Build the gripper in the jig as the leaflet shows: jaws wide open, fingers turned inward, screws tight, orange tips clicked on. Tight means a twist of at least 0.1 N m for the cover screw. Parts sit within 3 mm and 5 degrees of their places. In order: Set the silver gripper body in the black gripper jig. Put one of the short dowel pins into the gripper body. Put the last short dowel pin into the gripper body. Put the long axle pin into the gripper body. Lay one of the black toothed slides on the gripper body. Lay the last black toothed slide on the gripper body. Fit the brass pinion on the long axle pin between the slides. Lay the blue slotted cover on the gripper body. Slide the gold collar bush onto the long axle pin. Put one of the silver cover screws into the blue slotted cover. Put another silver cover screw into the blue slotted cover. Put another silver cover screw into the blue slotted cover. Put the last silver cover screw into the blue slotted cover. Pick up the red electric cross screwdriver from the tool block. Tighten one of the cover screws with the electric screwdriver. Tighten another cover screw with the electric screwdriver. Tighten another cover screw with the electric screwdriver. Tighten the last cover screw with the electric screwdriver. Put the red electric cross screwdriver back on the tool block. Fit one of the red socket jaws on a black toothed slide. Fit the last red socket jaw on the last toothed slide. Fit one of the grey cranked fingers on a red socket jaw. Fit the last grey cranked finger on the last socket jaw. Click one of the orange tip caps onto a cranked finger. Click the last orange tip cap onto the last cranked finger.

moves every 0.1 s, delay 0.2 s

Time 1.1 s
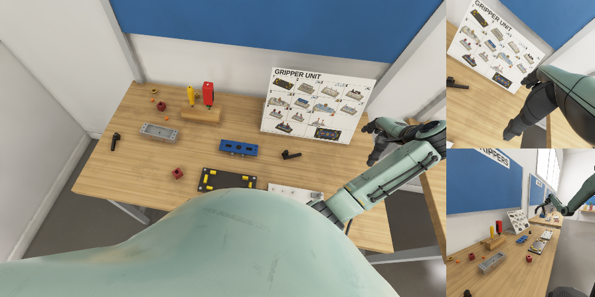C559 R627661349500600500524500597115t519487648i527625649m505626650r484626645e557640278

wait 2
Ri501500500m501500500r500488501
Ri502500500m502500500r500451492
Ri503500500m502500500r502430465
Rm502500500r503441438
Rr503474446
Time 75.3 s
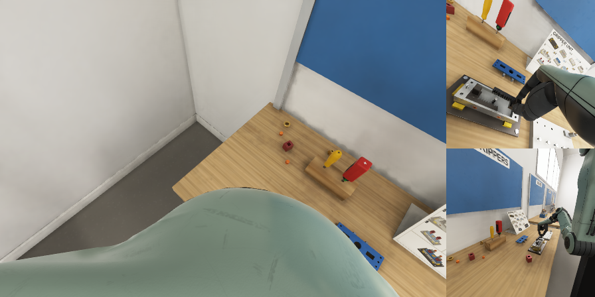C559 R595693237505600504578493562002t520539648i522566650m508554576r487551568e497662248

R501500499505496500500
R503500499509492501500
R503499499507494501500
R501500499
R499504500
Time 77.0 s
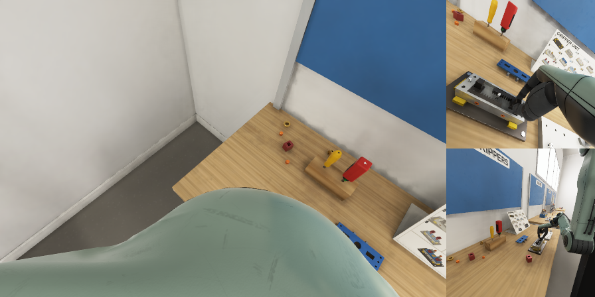C559 R597702237504599513574488566002t520539648i522566650m508554576r487551568e501663246

hold
hold
hold
R500500500t502515495i502487495
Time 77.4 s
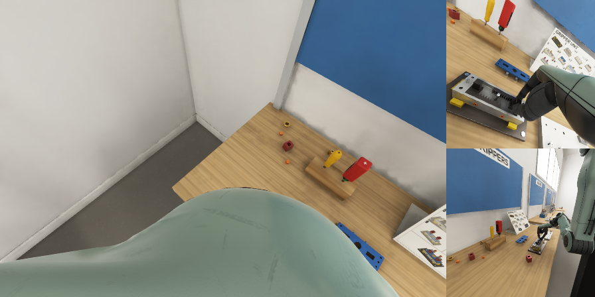C559 R597702237504599513575488565002t520539648i522566650m508554576r487551568e501663246

Rt501505499i501496499
Rt500499500i500501500
hold
Rt500499500
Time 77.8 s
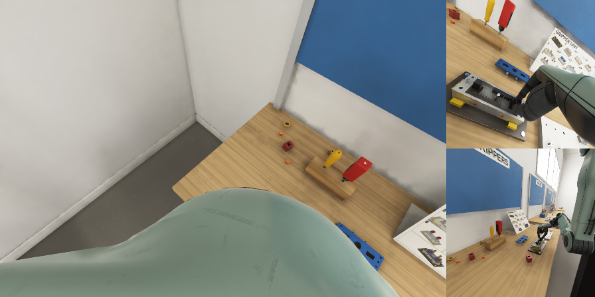C559 R597702237504599513575488565003t520538649i522567651m508554576r487551568e501663246

Ri500501500
Rt500497500i499503500
Rt500494499i499509499m500499503r500499503
Rt500493500i499511500m500500505r500498507
Rt500496500i499508500m500499509r500497508
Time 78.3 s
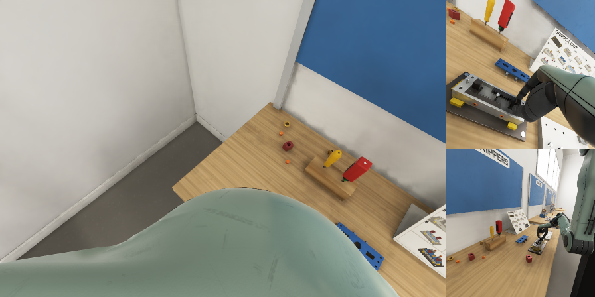C559 R597702237504599513575488565012t520533648i521573650m508553577r487551570e501663246

Rt500500501m500499507r500499507
Rt500502500m499501505r500499505
Rt500503500m500500503
Rt500503500m500499504
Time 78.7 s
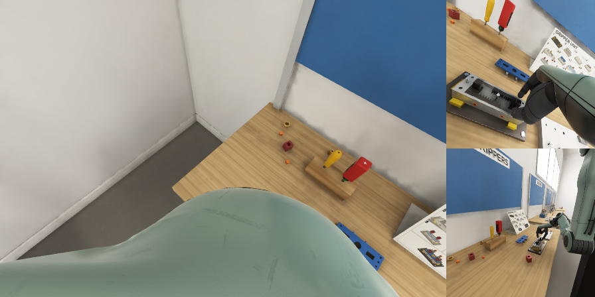C559 R597702237504599513575488565016t520531649i520579650m508553585r487549578e501663246

Rm500499503r500500501
R500499500t500499500i500502500m500500502
R500495500t499494500i499505500
R500489500t500491500i499509500
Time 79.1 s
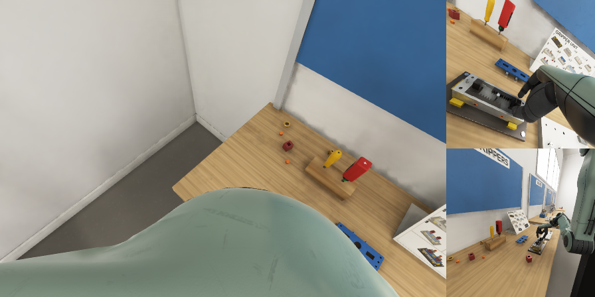C559 R597702237504599513575488565015t520533649i520580650m508552589r487548580e501663246

R500481500t500493500i499507500
R500472500
R500459501
R501448502
